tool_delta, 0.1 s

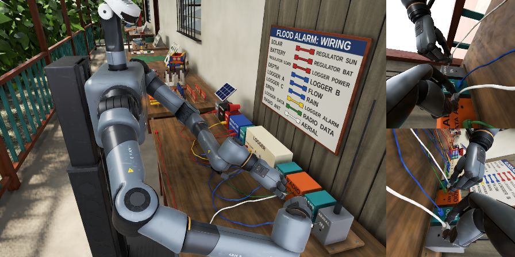R 325 578 520, 66 74 15, -1 -19 98, 3, tips 17 33 123, 25 59 125, 6 45 63, -14 43 56. L 290 579 652, 65 74 18, -46 18 87, 3, tips 17 -34 124, 25 -60 125, 6 -45 63, -14 -43 57. Base. Camera 1499, 0 45 89, 100 1 0

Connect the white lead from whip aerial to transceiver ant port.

R508498510500502499497t503508498i499491497m500500500r500500501 L507502510500501500497t502492498i500508498m500500500r500500501 B500500500
